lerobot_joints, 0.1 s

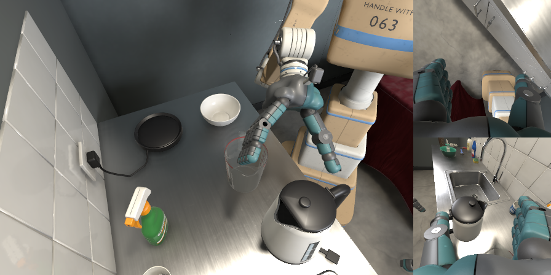R joints 22 16 126 21 -83 84, 623 -193 266, 85 23 -48, 35 -92 18, 156, tips 0 -96 181, 43 93 184, 14 93 184, -14 93 184, -43 93 184. L joints 50 13 57 15 -105 97, 655 242 35, 0 0 -100, 0 -100 0, 156, tips 0 97 180, 43 -93 183, 14 -93 183, -14 -93 183, -43 -93 183. Torso joints 614. Camera 958 -206 719, -55 -30 -78, -41 91 -7
{"right_j1.pos": 22.4, "right_j2.pos": 16.2, "right_j3.pos": 126.0, "right_j4.pos": 20.6, "right_j5.pos": -83.2, "right_j6.pos": 83.7, "right_grip.pos": 100, "right_thumb_x.pos": 0.0, "right_thumb_y.pos": -95.9, "right_thumb_z.pos": 180.6, "right_index_x.pos": 42.7, "right_index_y.pos": 92.9, "right_index_z.pos": 183.6, "right_middle_x.pos": 14.2, "right_middle_y.pos": 92.9, "right_middle_z.pos": 183.6, "right_ring_x.pos": -14.2, "right_ring_y.pos": 92.9, "right_ring_z.pos": 183.6, "right_little_x.pos": -42.7, "right_little_y.pos": 92.9, "right_little_z.pos": 183.6, "left_j1.pos": 49.6, "left_j2.pos": 12.9, "left_j3.pos": 57.0, "left_j4.pos": 14.7, "left_j5.pos": -104.6, "left_j6.pos": 97.4, "left_grip.pos": 100, "left_thumb_x.pos": 0.0, "left_thumb_y.pos": 96.6, "left_thumb_z.pos": 180.2, "left_index_x.pos": 42.7, "left_index_y.pos": -93.4, "left_index_z.pos": 183.4, "left_middle_x.pos": 14.2, "left_middle_y.pos": -93.4, "left_middle_z.pos": 183.4, "left_ring_x.pos": -14.2, "left_ring_y.pos": -93.4, "left_ring_z.pos": 183.4, "left_little_x.pos": -42.7, "left_little_y.pos": -93.4, "left_little_z.pos": 183.4, "t1.pos": 614.5}

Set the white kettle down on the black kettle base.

{"right_j1.pos": 30.5, "right_j2.pos": 8.9, "right_j3.pos": 119.7, "right_j4.pos": 13.5, "right_j5.pos": -92.9, "right_j6.pos": 86.6, "right_grip.pos": 100, "right_thumb_x.pos": 0.0, "right_thumb_y.pos": -95.8, "right_thumb_z.pos": 180.6, "right_index_x.pos": 42.7, "right_index_y.pos": 92.8, "right_index_z.pos": 183.7, "right_middle_x.pos": 14.2, "right_middle_y.pos": 92.8, "right_middle_z.pos": 183.7, "right_ring_x.pos": -14.2, "right_ring_y.pos": 92.8, "right_ring_z.pos": 183.7, "right_little_x.pos": -42.7, "right_little_y.pos": 92.8, "right_little_z.pos": 183.7, "left_j1.pos": 49.6, "left_j2.pos": 12.9, "left_j3.pos": 57.0, "left_j4.pos": 14.8, "left_j5.pos": -104.7, "left_j6.pos": 97.4, "left_grip.pos": 100, "left_thumb_x.pos": 0.0, "left_thumb_y.pos": 96.6, "left_thumb_z.pos": 180.2, "left_index_x.pos": 42.7, "left_index_y.pos": -93.4, "left_index_z.pos": 183.4, "left_middle_x.pos": 14.2, "left_middle_y.pos": -93.4, "left_middle_z.pos": 183.4, "left_ring_x.pos": -14.2, "left_ring_y.pos": -93.4, "left_ring_z.pos": 183.4, "left_little_x.pos": -42.7, "left_little_y.pos": -93.4, "left_little_z.pos": 183.4, "t1.pos": 614.5}
